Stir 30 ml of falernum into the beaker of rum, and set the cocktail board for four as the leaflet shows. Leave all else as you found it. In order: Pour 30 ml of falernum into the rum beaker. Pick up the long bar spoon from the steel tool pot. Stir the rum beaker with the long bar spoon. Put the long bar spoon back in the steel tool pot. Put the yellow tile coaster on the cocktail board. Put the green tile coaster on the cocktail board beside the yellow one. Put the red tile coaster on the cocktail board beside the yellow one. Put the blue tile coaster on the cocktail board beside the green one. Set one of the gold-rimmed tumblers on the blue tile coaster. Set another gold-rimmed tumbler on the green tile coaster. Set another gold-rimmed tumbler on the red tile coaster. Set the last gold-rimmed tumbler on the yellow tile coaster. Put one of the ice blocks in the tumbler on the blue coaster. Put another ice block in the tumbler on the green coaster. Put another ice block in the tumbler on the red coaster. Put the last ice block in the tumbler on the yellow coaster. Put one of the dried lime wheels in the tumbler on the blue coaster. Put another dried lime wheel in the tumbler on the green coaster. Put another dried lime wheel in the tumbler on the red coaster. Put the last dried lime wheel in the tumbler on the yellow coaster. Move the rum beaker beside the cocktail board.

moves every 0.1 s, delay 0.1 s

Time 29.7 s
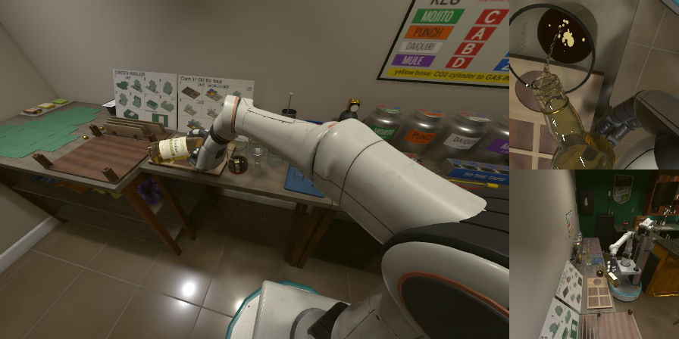C544 R444595379420520556506597475070t518524676i536613678m510616678r485561579l469559572e542534259

R501497499500500502500
hold
hold
hold
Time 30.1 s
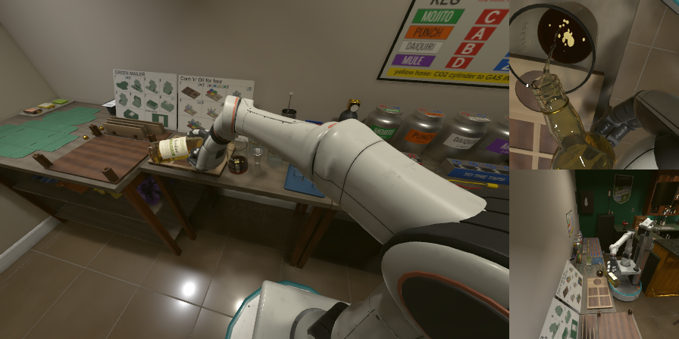C544 R444595379420519556506597475070t518524676i536613678m510616678r485561579l469559572e542534259

hold
hold
hold
R501494498501500497500
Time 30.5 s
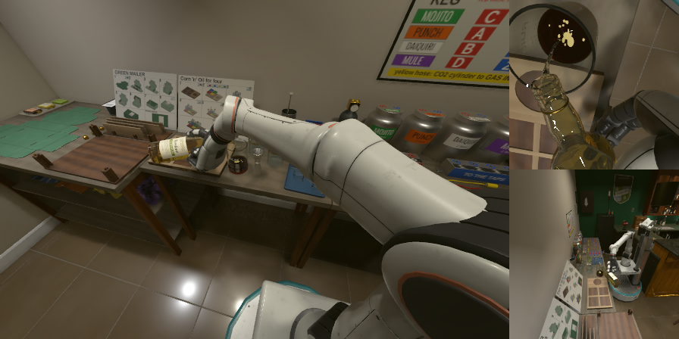C544 R444595379420519556506597475070t518524676i536613678m510616678r485561579l469559572e542534259

R502491498502500493500
R501492499501500495500
hold
hold
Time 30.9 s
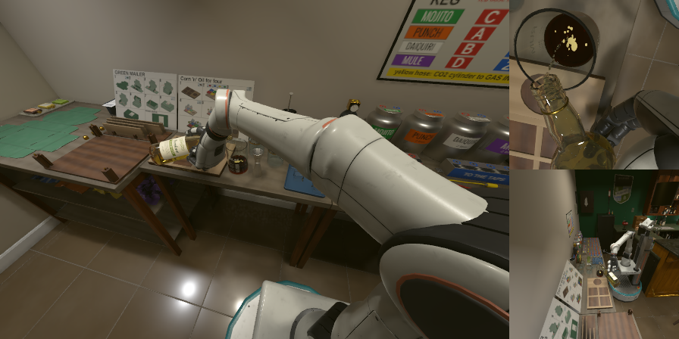C544 R444593379421525557514596477070t517524676i536613678m510616678r485561579l469559572e542534259

hold
hold
hold
hold
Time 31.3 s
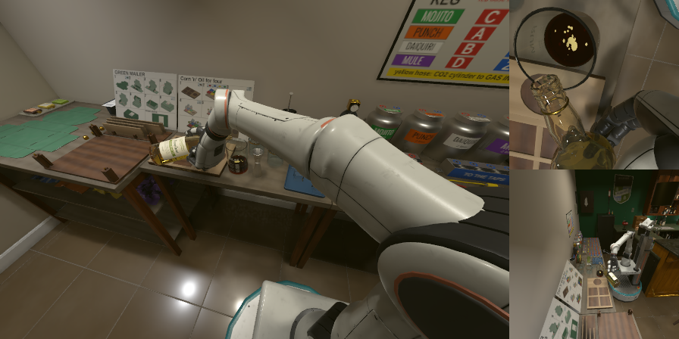C544 R444593379422525557514596477070t517524676i536613678m510616678r485561579l469559572e541534259

hold
hold
hold
hold
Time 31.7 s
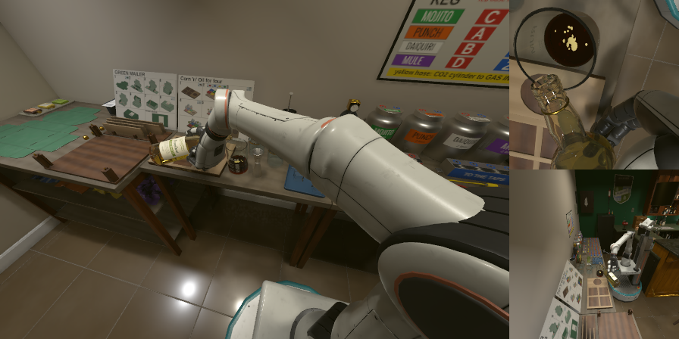C544 R444593379422525557514596477070t517524676i536613678m510616678r485561579l469559572e541534259

hold
hold
hold
hold
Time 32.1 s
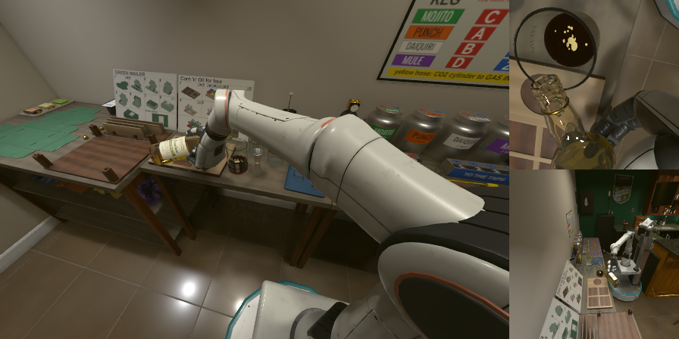C544 R444593379422525557514596477070t517524676i536613678m510616678r485561579l469559572e541534259

hold
hold
hold
hold
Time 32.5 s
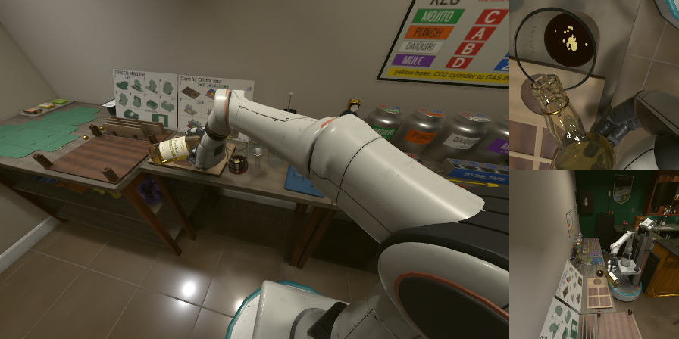C544 R444593379422525557514596477070t517524676i536613678m510616678r485561579l469559572e541534259

hold
hold
hold
hold
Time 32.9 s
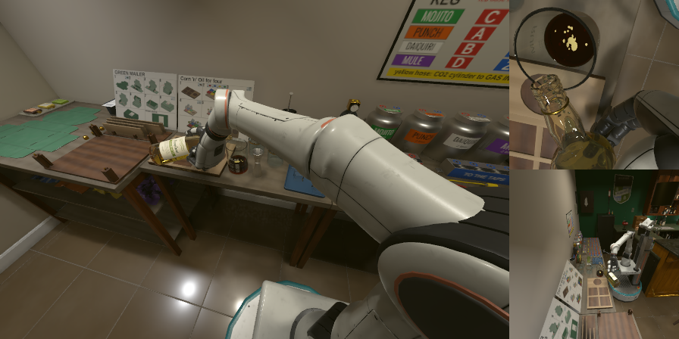C544 R444593379422525557514596477070t517524676i536613678m510616678r485561579l469559572e541534259

hold
hold
hold
hold
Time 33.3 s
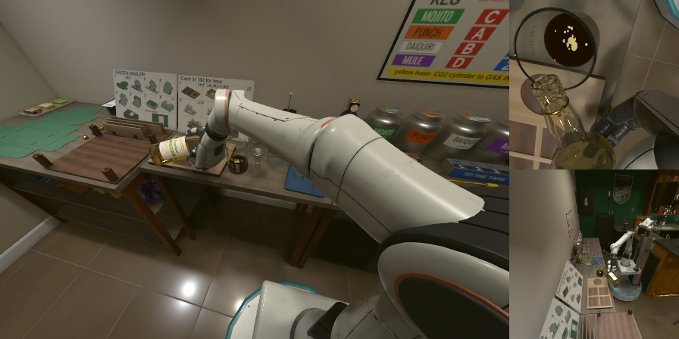C544 R444593379422525557514596477070t517524676i536613678m510616678r485561579l469559572e541534259

hold
hold
hold
hold
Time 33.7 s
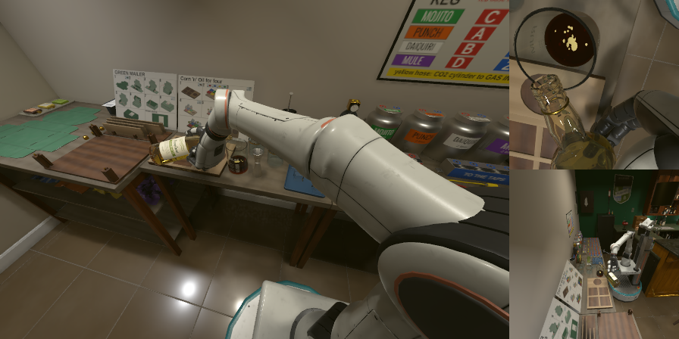C544 R444593379422525557514596477070t517524676i536613678m510616678r485561579l469559572e541534259

hold
hold
hold
hold
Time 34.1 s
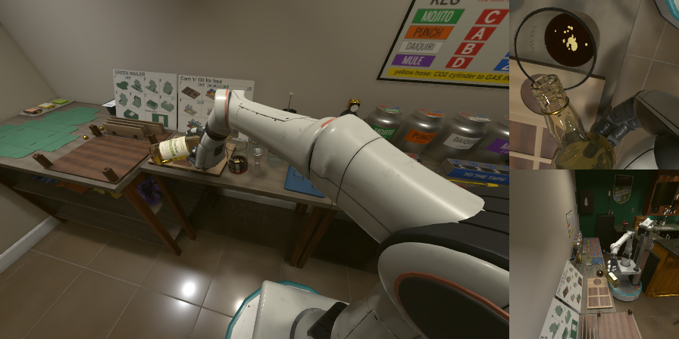C544 R444593379422525557514596477070t517524676i536613678m510616678r485561579l469559572e541534259

hold
hold
hold
R502490498501500497500
